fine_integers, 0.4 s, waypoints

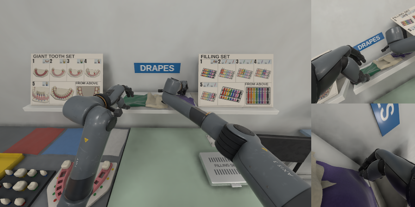R 842 -181 1129, 34 -42 -84, 82 -31 49, 0, tips 16 43 123, 24 51 124, 6 48 124, -14 43 56. L 599 123 1204, 60 -30 -74, -76 8 -65, 40, tips 17 -18 123, 26 -75 125, 6 -75 125, -13 -41 66. Base. Head 0 30. Camera 141 0 1453, 87 0 -50, 0 -100 0
84244,-18138,112861,21703,13838,937,0,1621,4251,12258,2387,5141,12431,560,4846,12374,-1358,4310,5646,59917,12299,120374,-17083,20703,-9440,4028,1660,-1823,12340,2606,-7472,12482,560,-7529,12455,-1315,-4068,6646,0,0,0,10,5219

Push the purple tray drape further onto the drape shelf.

84034,-18591,112594,21734,13884,845,0,1828,5671,11690,2288,4259,12066,560,4276,11996,-1344,4307,5681,59906,12292,120347,-17081,20702,-9440,4016,1665,-1810,12340,2621,-7474,12480,560,-7534,12451,-1325,-4067,6657,-4,1,0,10,5223
